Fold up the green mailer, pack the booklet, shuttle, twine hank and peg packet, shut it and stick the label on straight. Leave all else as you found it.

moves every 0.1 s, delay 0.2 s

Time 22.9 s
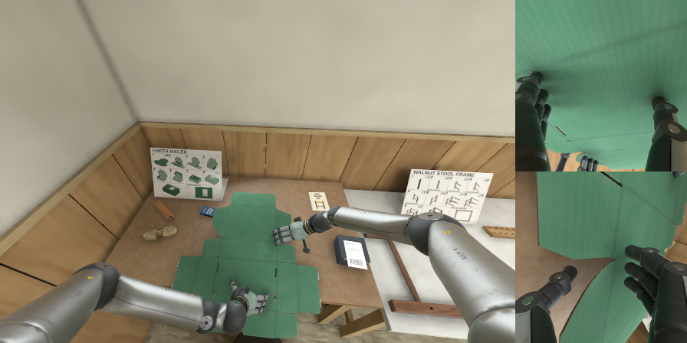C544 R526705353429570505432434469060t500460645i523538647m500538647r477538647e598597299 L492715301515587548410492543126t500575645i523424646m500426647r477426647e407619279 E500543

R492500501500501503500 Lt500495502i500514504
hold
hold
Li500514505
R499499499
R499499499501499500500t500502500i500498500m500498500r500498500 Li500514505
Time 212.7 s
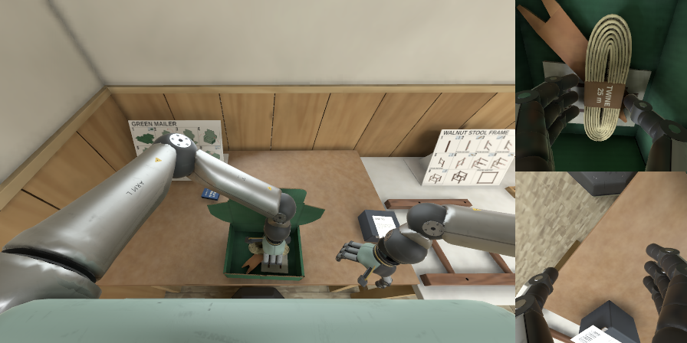C552 R585667281500600499429500570109t500435645i523562646m500562647r477563647e644558256 L514683299500600501503499600057t500538645i523464646m500463647r477464646e454573317 E500552

L499462499
L499455499
L499454499e498467505
L499466499e502470503
L499484499
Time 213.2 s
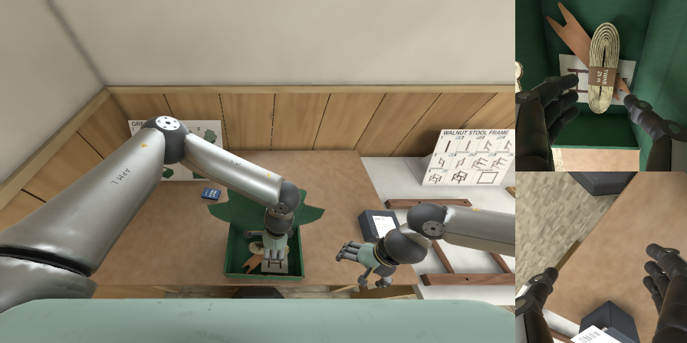C552 R585667281500600499429500570109t500435645i523562646m500562647r477563647e644558256 L514664299500600502503498600057t500538645i523464646m500463647r477464646e452561320 E500552

hold
hold
hold
hold
hold
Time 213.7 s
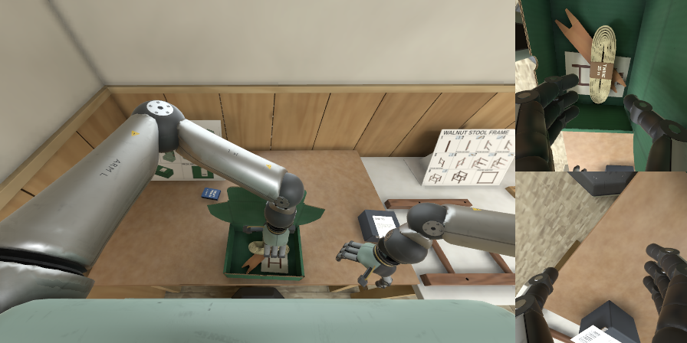C552 R585667281500600499429500570109t500435645i523562646m500562647r477563647e644558256 L514660299499600501503499600057t500538645i523464646m500463647r477464646e452557320 E500552

L499500499
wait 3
B498505496
B492517487
B486530477
B483538471
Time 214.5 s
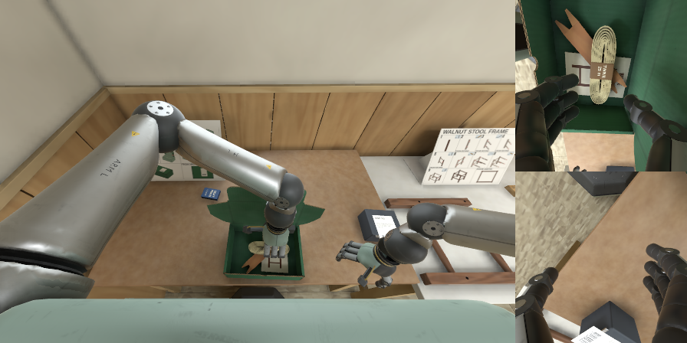C552 R584667281499600499429500570109t500435645i523562646m500562647r477563647e642558255 L513660298499600501503499600057t500538645i523464646m500463647r477464646e450557319 E500552

B484537472
B487528478
B494513490
hold
B501499500
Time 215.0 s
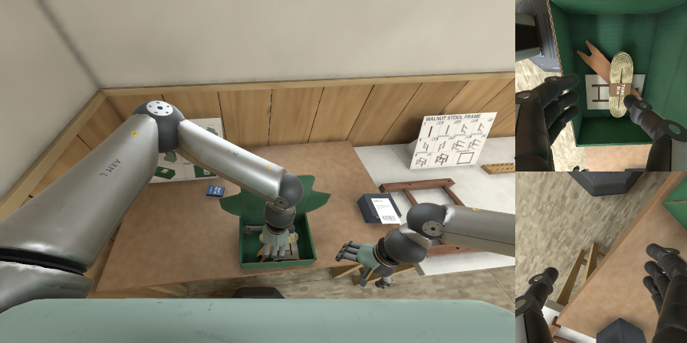C552 R587666282501600500429501570109t500435645i523562646m500562647r477563647e647558258 L516660300500600502504498600057t500538645i523464646m500463647r477464646e455557322 E500552

B500500498
B499502498
B497504497
B497506497
B497506496
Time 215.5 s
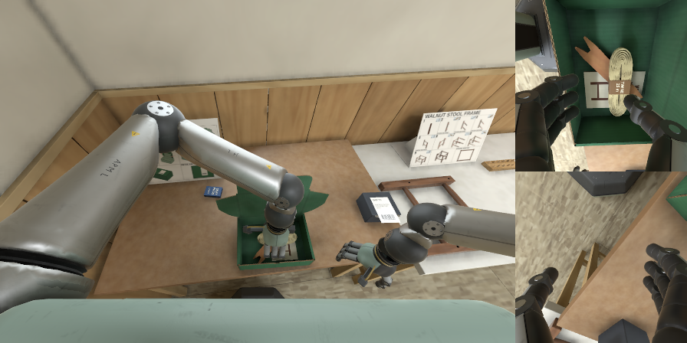C552 R585667281500600499429500570109t500435645i523562646m500562647r477563647e643558256 L514660299499600501503499600057t500538645i523464646m500463647r477464646e452557320 E500552

B497506495
B497506495
B497507494
B496508494
B496509494
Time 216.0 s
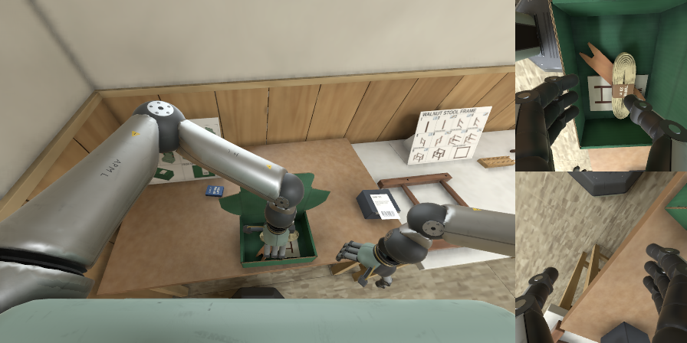C552 R585667281500600499429500570109t500435645i523562646m500562647r477563647e643558256 L514660299499600501503499600057t500538645i523464646m500463647r477464646e452557320 E500552

B496509493
B496509492
B496509493
B495510493
B495510492
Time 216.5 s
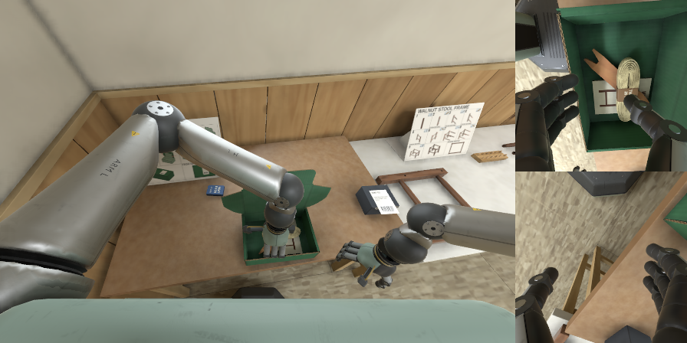C552 R585667281500600499429500570109t500435645i523562646m500562647r477563647e644558256 L514660299499600501503499600057t500538645i523464646m500463647r477464646e452557320 E500552

B495510492
B496509493
B495510492
B496510492
B496509493
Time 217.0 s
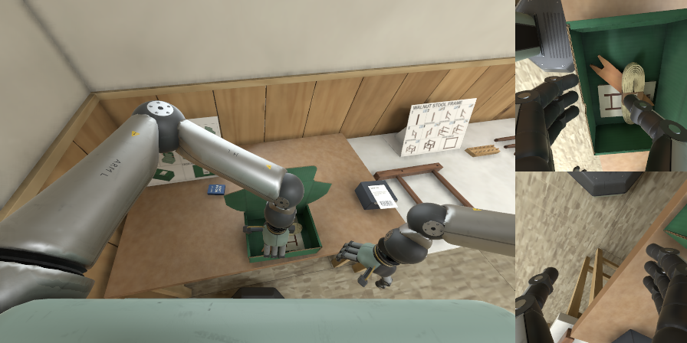C552 R585667281500600499429500570109t500435645i523562646m500562647r477563647e644558256 L514660299499600501503499600057t500538645i523464646m500463647r477464646e452557320 E500552

B496509493
B495509493
B496508493
B496507494
B497507495
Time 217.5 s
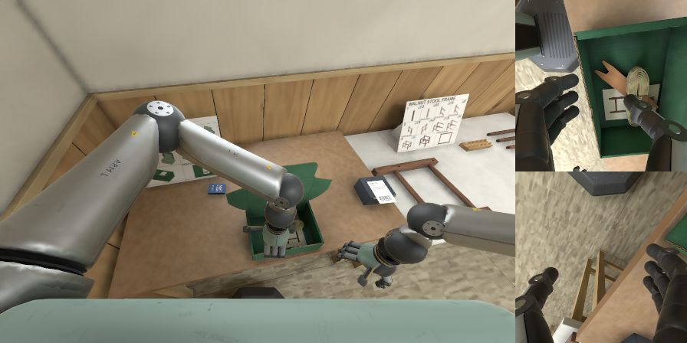C552 R585667281500600499429500570109t500435645i523562646m500562647r477563647e644558256 L514660299499600501503499600057t500538645i523464646m500463647r477464646e452557320 E500552

B497507495
B497506495
B497505496
B498504497
B499504497
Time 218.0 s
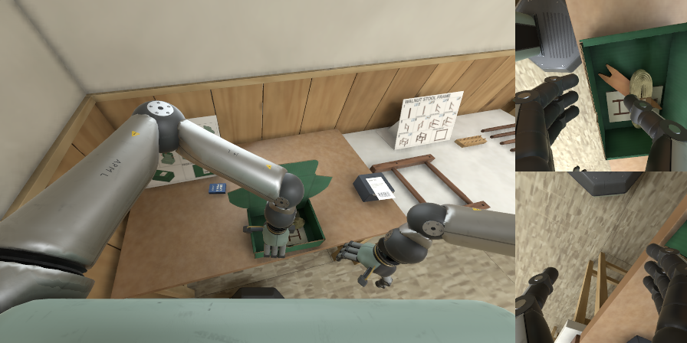C552 R585667281500600499429500570109t500435645i523562646m500562647r477563647e644558256 L514660299499600501503499600057t500538645i523464646m500463647r477464646e452557320 E500552

B499503498
B499502499
hold
hold
hold
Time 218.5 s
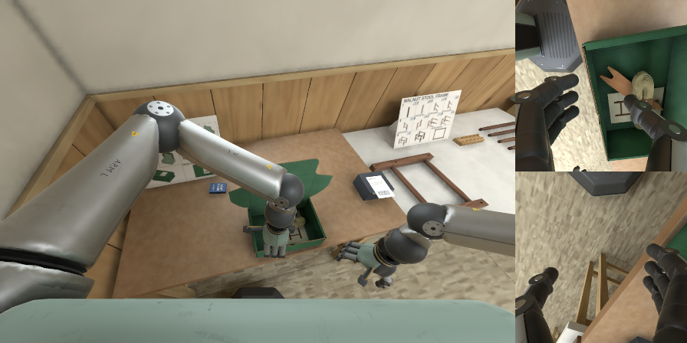C552 R585667281500600499429500570109t500435645i523562646m500562647r477563647e644558256 L514660299499600501503499600057t500538645i523464646m500463647r477464646e452557320 E500552

hold
hold
hold
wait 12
L480489497t500503500i500496500m500497500r500496500
L460481495500499500500t500507500i500493500m500494500r500493500e465479504
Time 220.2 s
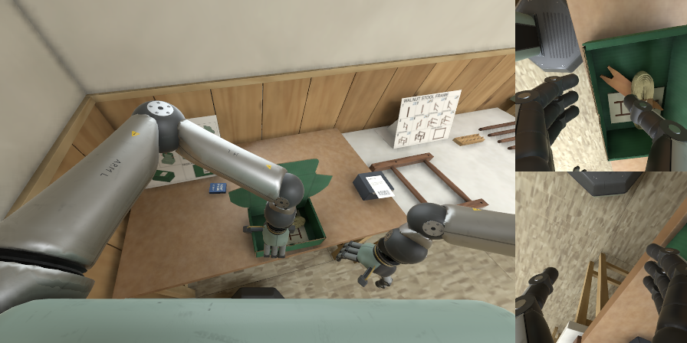C552 R585667281500600499429500570109t500435645i523562646m500562647r477563647e644558256 L514660299499600501503499600057t500538645i523464646m500463647r477464646e452557320 E500552

L449487496500498500500t500510500i500490500m500490500r500490500e457482502
L447499497t500511500i500489500m500489500r500489500e453493498
L447509501499499500500e449501496
L449514506499499500500e448504491
L453517512500498500500t500503500
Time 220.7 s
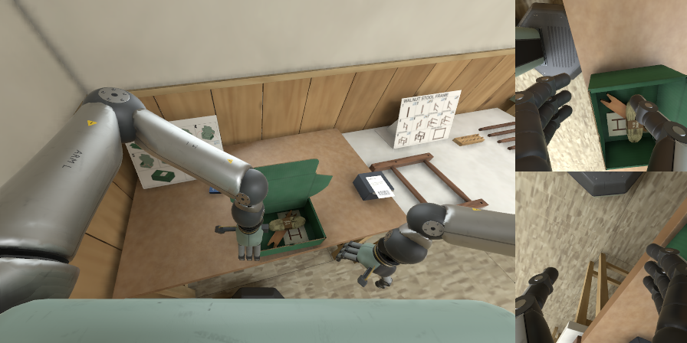C552 R585667281500600499429500570109t500435645i523562646m500562647r477563647e644558256 L489657298500600501501499600079t500549645i523452647m500452647r477452647e429551320 E500552

L455519518500498500500
L458519526
L462518533500499500500
L468516539500498500500
L474513542e486500493
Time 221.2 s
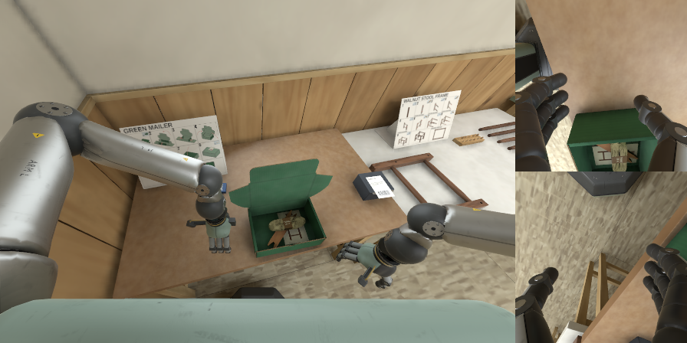C552 R585667281500600499429500570109t500435645i523562646m500562647r477563647e644558256 L466667310500600501499499600083t500551645i523451647m500451647r477451646e405555313 E500552

L479510546500499500500e496497498
L483507549500498500500
L488503551
L490500551500499500500
L492498552500499500500
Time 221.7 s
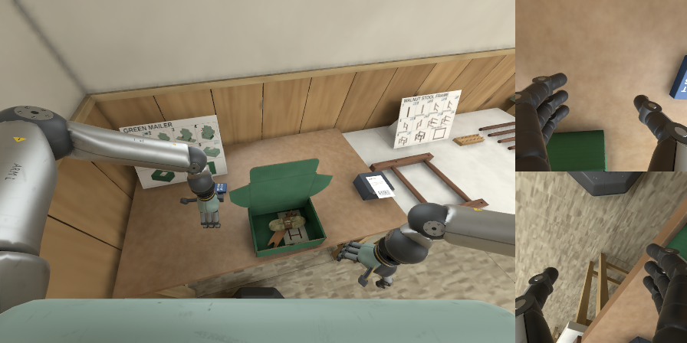C552 R585666281500600499429500570109t500435645i523562646m500562647r477563647e644558256 L456672336500600500496500600083t500551645i523451647m500451647r477451646e402554311 E500552

L493496552501498500500
L494494551501498500500
L493493550
L493493542500499500500e528501508
L494493532
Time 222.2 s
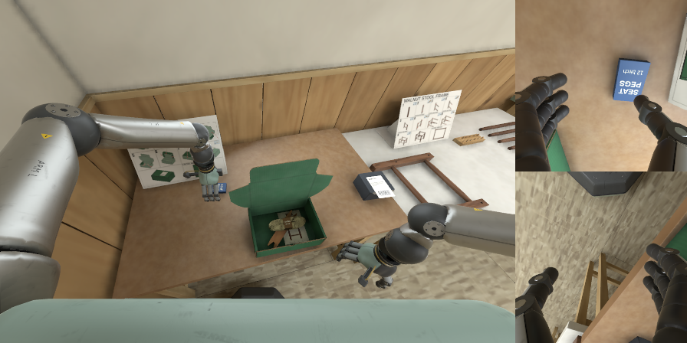C552 R585666281500600499429500570109t500435645i523562646m500562647r477563647e644558256 L452670364500600500493500600083t500551645i523451647m500451647r477451646e413555316 E500552

L496495518501499500500
hold
L498499499
hold
hold
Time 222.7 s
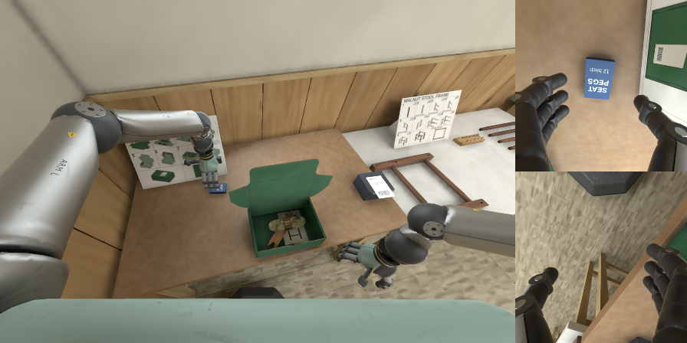C552 R585667281500600499429500570109t500435645i523562646m500562647r477563647e644558256 L450669373500600500492500600083t500551645i523451647m500451647r477451646e419556318 E500552

hold
L505508496500503500500
L510515494500506500500
L508512495
hold
hold
